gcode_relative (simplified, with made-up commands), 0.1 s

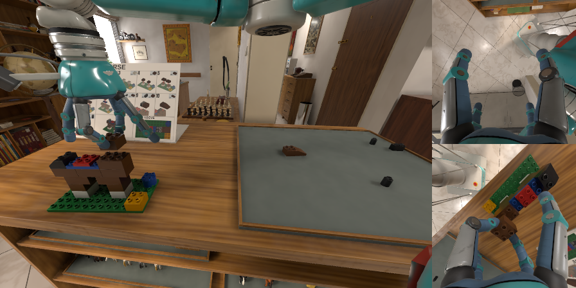R 473 -44 973, 1 1 -100, 81 -59 0, 25, tips 0 -19 122, 75 0 122, 0 19 122, -80 0 120. L 306 326 1308, -1 0 -100, 0 -100 0, 126, tips 0 73 123, 73 0 123, 0 -73 123, -73 0 123. Base. Head -35 28. Camera 151 -53 1095, 72 -51 -46, -58 -82 0

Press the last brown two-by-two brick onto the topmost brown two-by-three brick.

T1 G91 G1 X0.0 Y0.0 Z0.0 A0.0 B0.0 C0.0 S10.1
